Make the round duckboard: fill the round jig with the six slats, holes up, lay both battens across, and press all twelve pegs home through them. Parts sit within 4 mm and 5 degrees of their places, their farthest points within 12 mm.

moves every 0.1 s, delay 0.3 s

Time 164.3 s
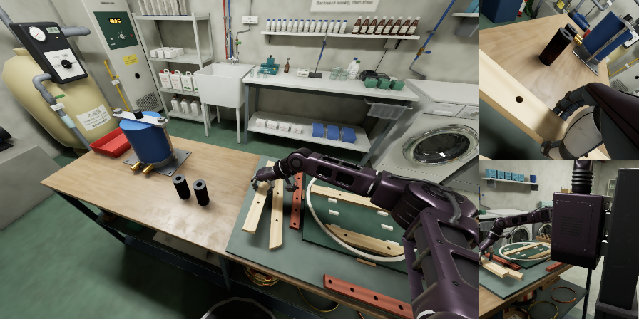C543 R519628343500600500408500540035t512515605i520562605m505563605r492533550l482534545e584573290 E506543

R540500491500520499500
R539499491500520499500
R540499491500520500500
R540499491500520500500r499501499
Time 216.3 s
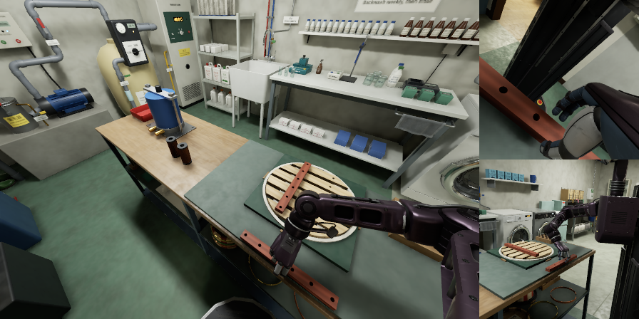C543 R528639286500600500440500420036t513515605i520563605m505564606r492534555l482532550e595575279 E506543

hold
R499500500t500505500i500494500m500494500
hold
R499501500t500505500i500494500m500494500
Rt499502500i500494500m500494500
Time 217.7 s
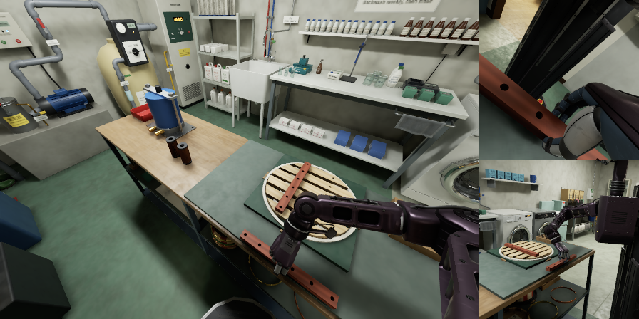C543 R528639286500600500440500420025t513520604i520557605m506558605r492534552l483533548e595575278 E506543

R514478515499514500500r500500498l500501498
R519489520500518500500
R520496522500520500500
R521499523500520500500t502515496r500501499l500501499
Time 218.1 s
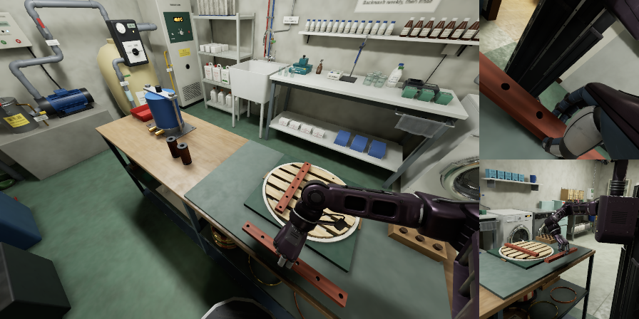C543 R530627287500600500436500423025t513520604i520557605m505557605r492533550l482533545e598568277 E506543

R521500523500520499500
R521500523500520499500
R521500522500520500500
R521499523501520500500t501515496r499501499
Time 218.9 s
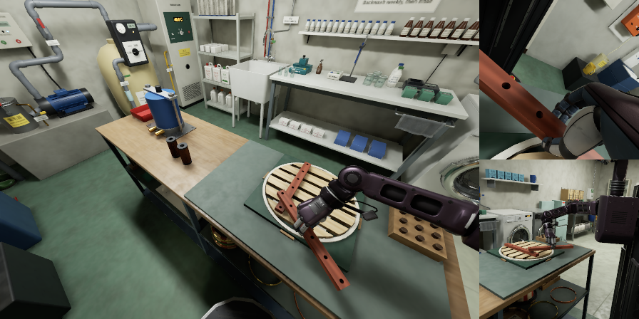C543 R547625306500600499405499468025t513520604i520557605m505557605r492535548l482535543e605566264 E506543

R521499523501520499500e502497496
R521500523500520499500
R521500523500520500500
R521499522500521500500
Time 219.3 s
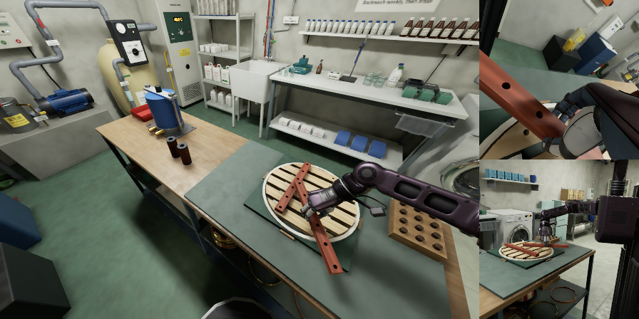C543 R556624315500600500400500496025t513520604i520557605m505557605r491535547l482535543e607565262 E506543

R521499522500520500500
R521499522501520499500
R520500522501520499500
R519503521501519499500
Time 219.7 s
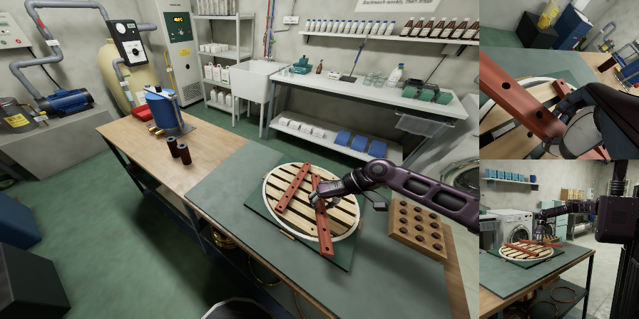C543 R565624325500600499403500525025t513520604i520557605m505557605r491535547l482535543e607565261 E506543

R516508518500516500500
R510512511500510500500
R504513505500505500500
R500508501
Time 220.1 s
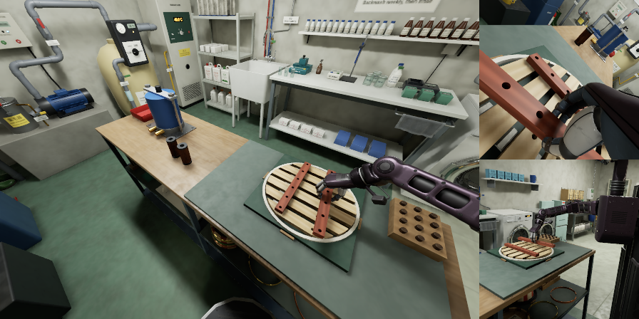C543 R574625334500600500414500551025t513520604i520557605m505557605r491535547l482535543e607565262 E506543

R499502500
R499500499501500499500
hold
Rt500515496r500501499
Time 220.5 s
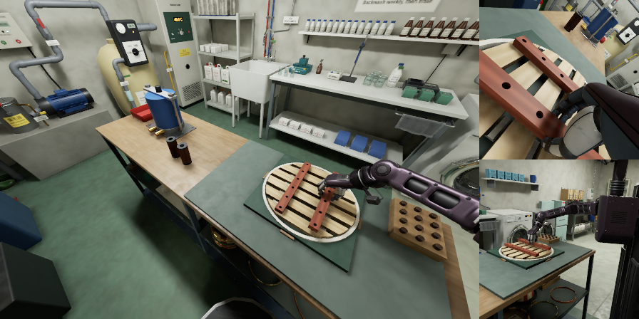C543 R577630337500600499420500560025t513520604i520557605m505557605r491535547l482535543e606567263 E506543

hold
R499500500
R499502500500499500500
R498504500
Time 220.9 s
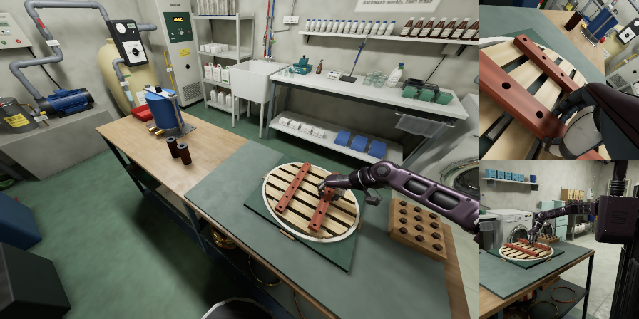C543 R577630337500600500420500560025t513520604i520557605m505557605r491535547l482535543e606567263 E506543

R498505499500499500500e499499503
R499504499
R499503500
R499502500
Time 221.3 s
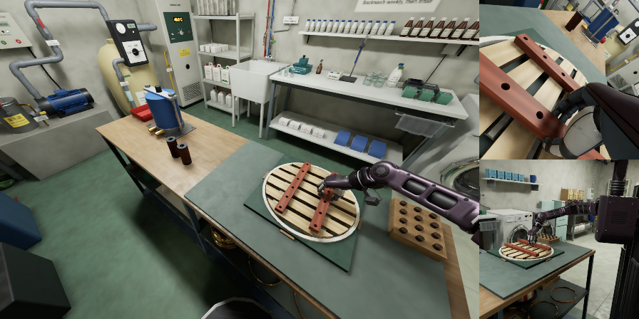C543 R577631337500600500419500559025t512520604i520557605m505557606r491536547l482535543e605568263 E506543

hold
hold
R499499499500501500500
R499499499500502500500
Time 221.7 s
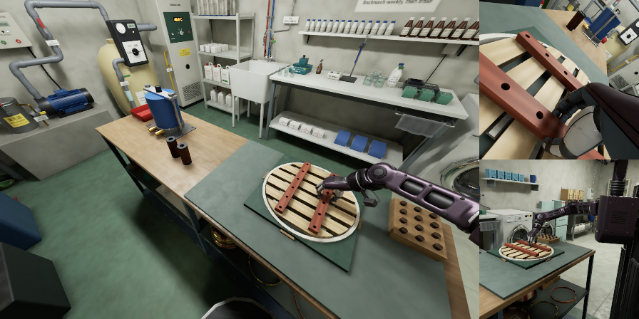C543 R576633338500600500419500559025t512520604i520557605m505557605r491536547l482535543e605567264 E506543

hold
hold
R499499499500501500500
R499499499500502500500
hold
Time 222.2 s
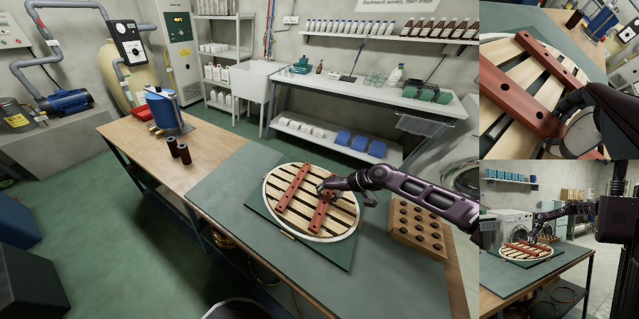C543 R577633337500600500420500560025t512520604i520557605m505557606r491536547l482535543e605567264 E506543

hold
Rt501511498i499494499m500494498
Rt500504499i500498499m500498499
Rt500499500i500501500m500501500
R499496500t500497500i500503500m500503500
R499486499t500497500i500504500m500504500
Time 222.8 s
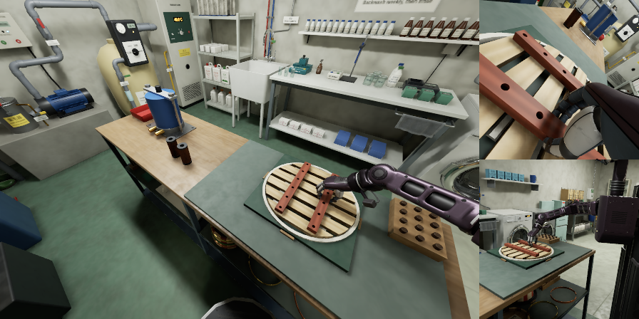C543 R577633337500600500421500561025t512519604i520557605m505557606r491536547l482535543e606567263 E506543

R499474499
R499465499t500499500i500503500m500503500r500500501l500500501
R499462500r500498505l500499503
R499474500r500499504
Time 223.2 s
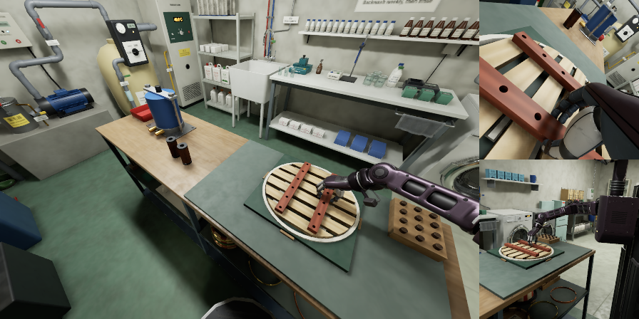C543 R576631337500600500421500561031t512516604i520560605m505560606r491536547l482535543e606566263 E506543

R499489499r500498504l501499504
Rr500499504l501499503
Rr500500504l501499503
hold
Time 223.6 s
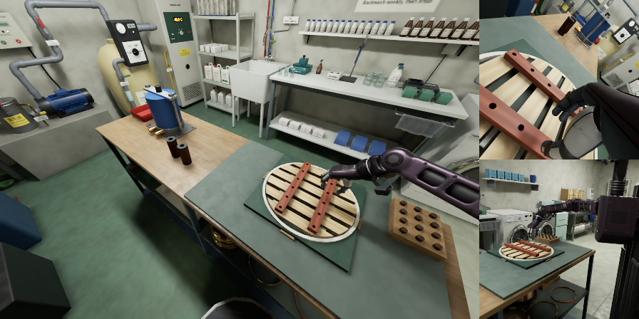C543 R577618338500600500421500561035t512515604i520563605m505563606r491534550l481534546e607562261 E506543

hold
Rr500500501l500500501 E498500
E482504
E453510
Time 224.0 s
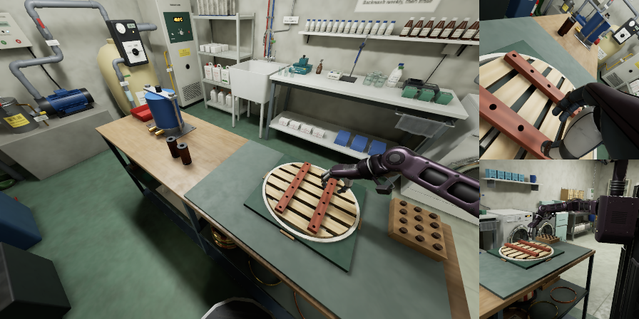C543 R577617337500600500421500561035t512515604i520563605m505563606r491534555l482533549e607562261 E506543

E419516
E391521
E378524
E383523
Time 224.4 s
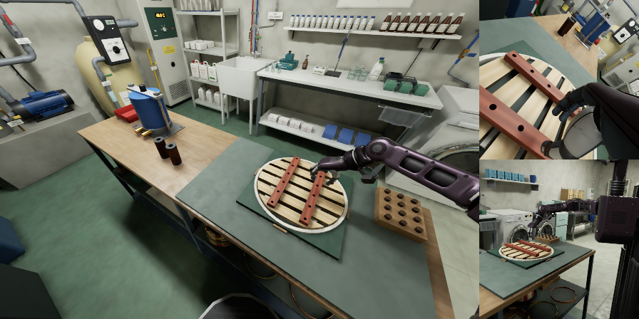C544 R564617346500600500415500552035t512515604i520563605m505563606r492534556l482533550e603561273 E499544

E405519
E439512
R499499499
hold
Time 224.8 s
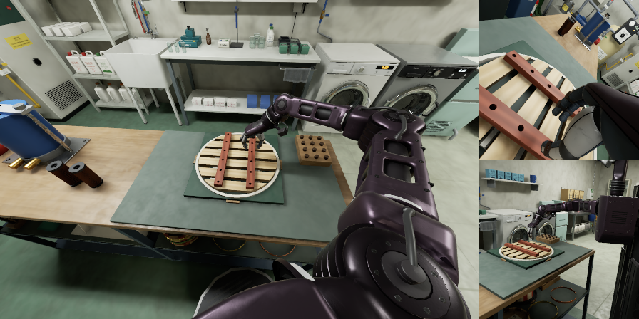C550 R500615365500600500400500505035t512515604i520563605m505563606r492534556l482533550e569559321 E471550

hold
hold
hold
hold
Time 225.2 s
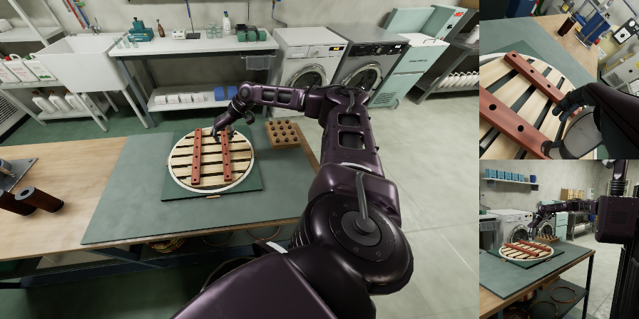C552 R479614365500600500401500489035t512515604i520563605m505563606r492534556l482533550e554559331 E462552

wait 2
Re501507499
Re502514498
Re501517498
Re501514498
Re500514498
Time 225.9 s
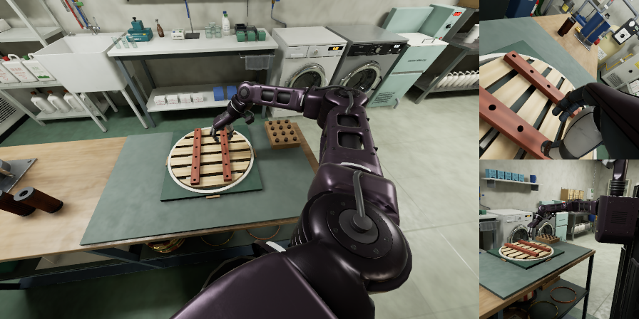C552 R479614365500600500401500489035t512515604i520563605m505563606r492534556l482533550e554560331 E462552

hold
hold
hold
R505500503500503500500t501505500i500495500m500495500
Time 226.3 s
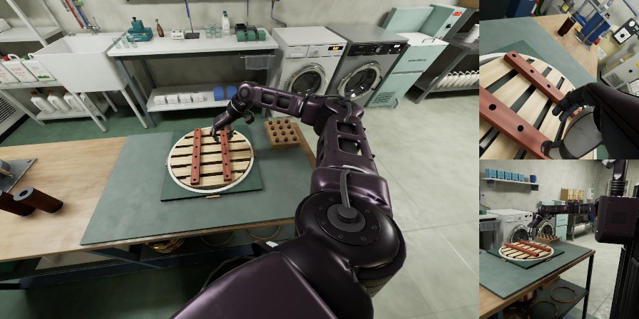C552 R479614365500600500401500489035t512515604i520563605m505563606r492534556l482533550e555566330 E462552

R511500507500507500500i500498499m500497499l500500499
R520499512500512500500i500496500m500496500l501500500
R528499517500517500500t500504499m500497499
R532499520500519500500t500501500m500498500
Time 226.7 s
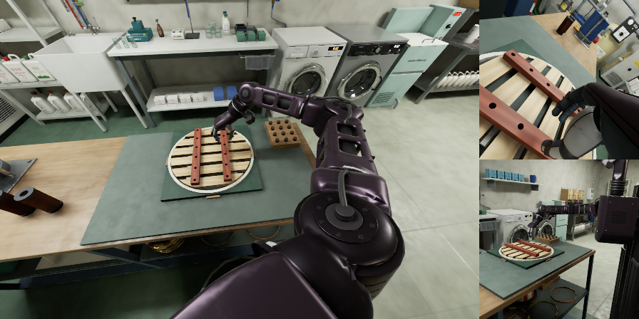C552 R481615366500600500400500492031t512518604i520561605m505561606r492534556l482533550e555567330 E462552

R533499521500520500500t500505499m500498499r500500499
R533499521500520500500t500499501m500500501r501500500
R533499521501519500500r501500500
R533500521501519499500r500500501
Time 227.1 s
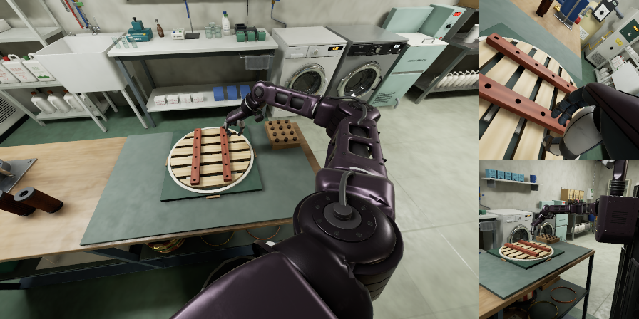C552 R492614373500600499401500515024t513521604i520558605m505558605r492534556l483533550e561565327 E462552

R533500521500520499500t500499500r499500500
R532499521500520500500
R533499522500520500500
R532499521500519500500
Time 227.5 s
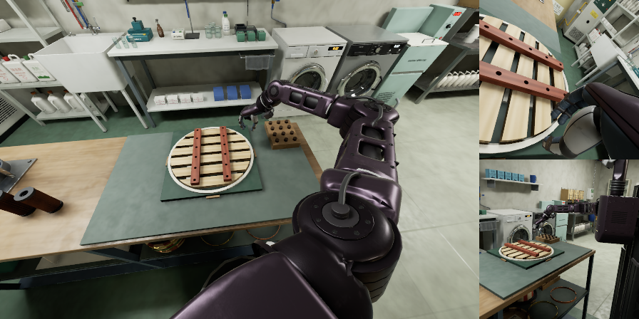C552 R506615382500600500409500542025t513521605i520558605m505558606r492534556l483533550e568563323 E462552

R533500521500520499500
R533500521501520499500
R532499521501520500500
R532499521501519500500
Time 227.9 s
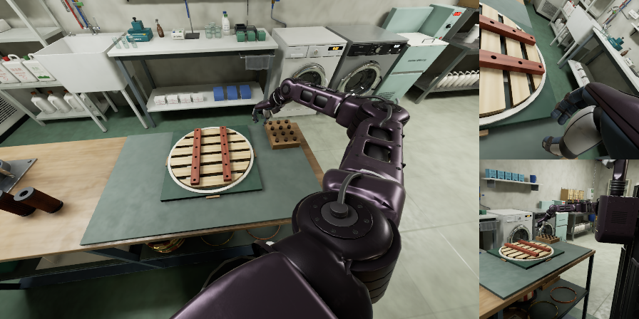C552 R519614392500600499424500566025t513520605i520558605m505558606r491534556l483533550e571562321 E462552

R532499521500519500500
R532499521500520499500
R532499521500520499500
R532500521501520499500
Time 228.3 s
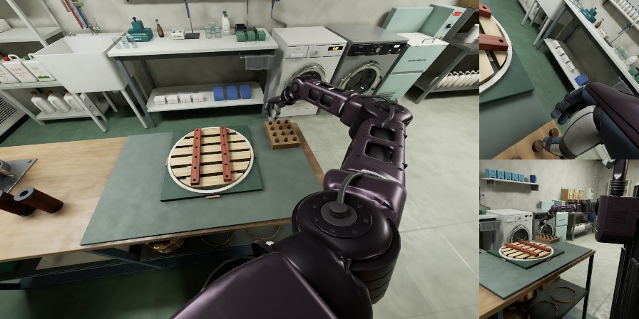C552 R533614401499600500446500584025t513520605i520558605m505558606r491534556l483533550e571561321 E462552

R532502520501519500500
R527509517501516500500
R521517514500513499500
R511521508500508499500
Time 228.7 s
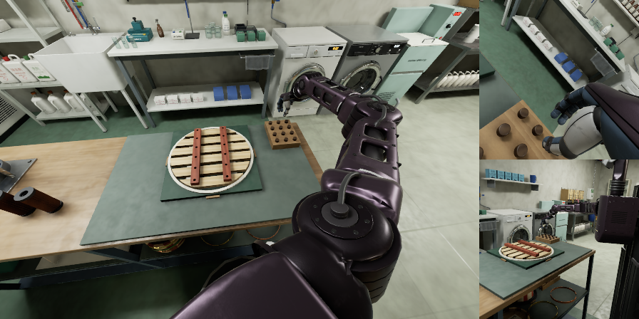C552 R546615410500600500472500596025t513520605i520558605m505558606r491534556l483533550e569563323 E462552

R504519502
R500511499
hold
hold
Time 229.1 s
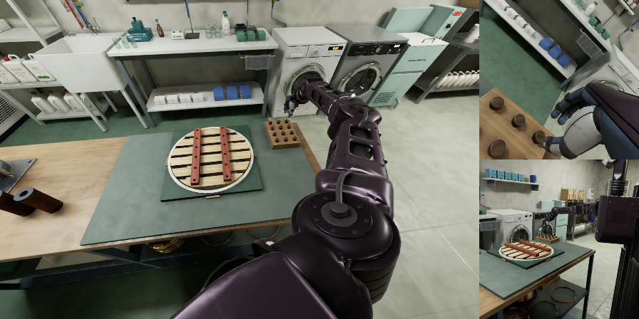C552 R554622415500600499487501599025t513520605i520558605m505558606r491534556l483533550e563566326 E462552

hold
R501506498
R502513498
R501515498
R500513498
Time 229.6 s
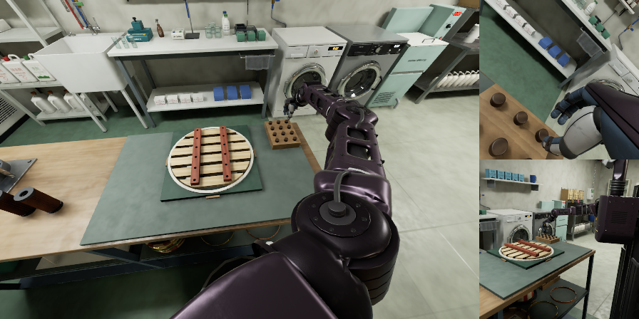C552 R554624415500600500487500599025t513520605i520558605m505558606r491534556l483533550e562568326 E462552

R499510498
R500506498
hold
R499500499
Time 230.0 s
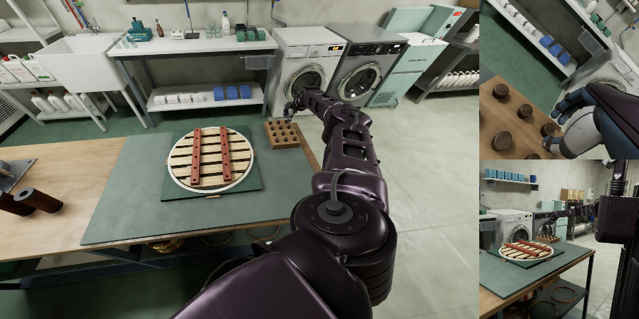C552 R555629415500600500487500599025t513520605i520558605m505558606r491534556l483533550e560570327 E462552

hold
hold
hold
R499499498t500506500i500495500m500494500
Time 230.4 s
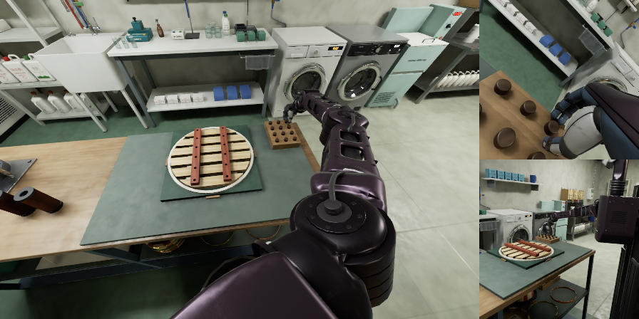C552 R555631415500600500487500599025t513520605i520558605m505558606r491534556l483533550e559571327 E462552

R499500498
Ri500495500m500494499
Rt500505500i500494500m500494499
Rt500505500i500494500m500494500
Rt500501500i500498500m500499500
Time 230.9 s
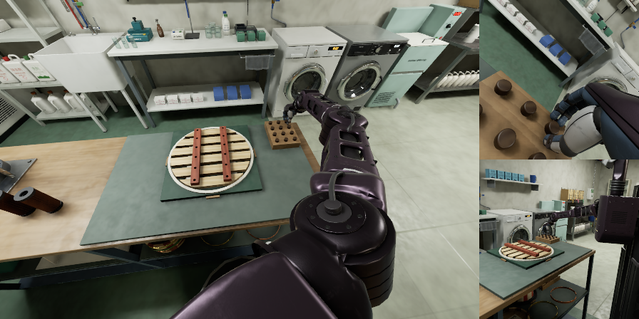C552 R555631415500600500487500599017t513524605i520555605m505554606r491534556l483533550e559571327 E462552

Rt500507497i499497498m500498498r500500499l500500499
R499498499t501514495i498495498m500496497r500500497l500500498
R499490499t502517494i498493497m500494497
R499481498t502515495l501500498
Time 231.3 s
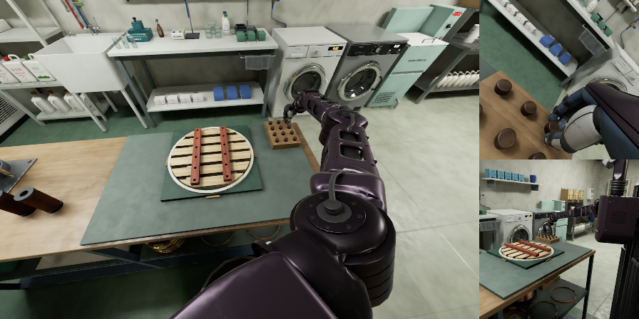C552 R555631415500600500487500599013t513525605i521551606m505550606r491534556l483533550e559571327 E462552

R500470498i499491497m499493497r500500498l501500498e510483498
R498464496r500500498
R490466490500498500500r500500498l500500498
R481475482500495500500
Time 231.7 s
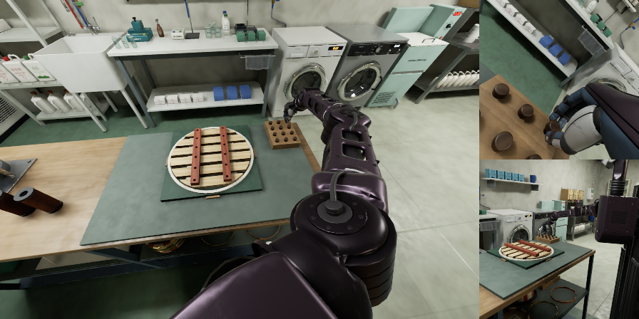C552 R555628415500600500487500599011t513528604i520552605m506550605r492534553l482533548e560570327 E462552

R470485473500491500500r500500498l500500498
R461494466500489500500
R457499462500488500500
R455500461500488501500t501514495r500501498l500501499
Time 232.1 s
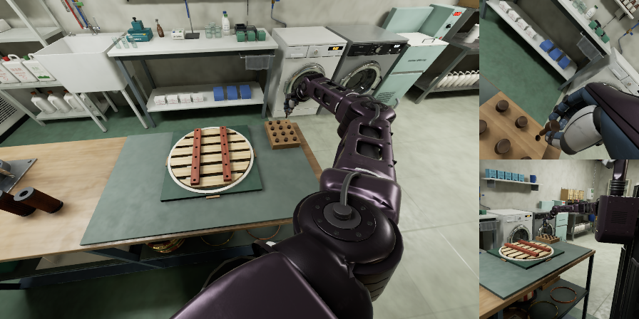C552 R551616411500600500484500599010t513528604i520551605m504549605r492533551l482533546e568562323 E462552

R455500461499488501500
R455500461499488501500
R456500461499488500500
R456500462499488500500
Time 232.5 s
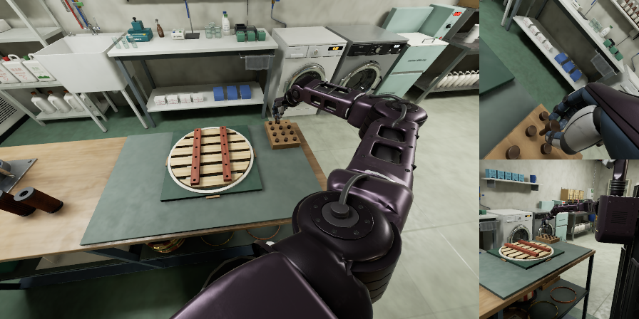C552 R535614397500600501468499595010t513528604i521552605m504549605r492534549l482533544e575559318 E462552

R455500462500488500500
R455500462500488501500
R456500462499488501500
R456499461499488500500
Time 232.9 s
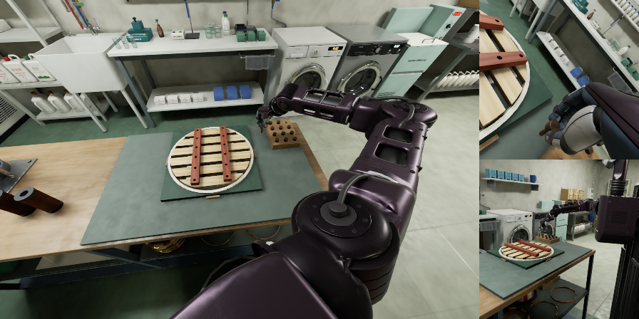C552 R517614382500600500453500588010t513528604i521552605m504549605r492534548l482534544e577558316 E462552

R456499462500488500500
R456500462500488500500e484506513
R456500462500488500500
R457499462500488500500
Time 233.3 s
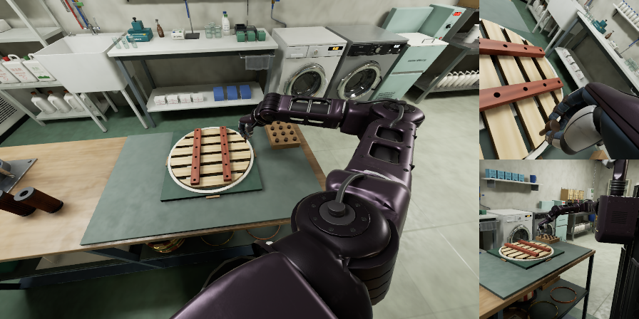C552 R499614366500600500439500579010t513528604i521552605m504549605r492534548l482534544e574561319 E462552

R456500462499488500500
R456500462499488500500
R456499462500488500500
R457499462500488501500
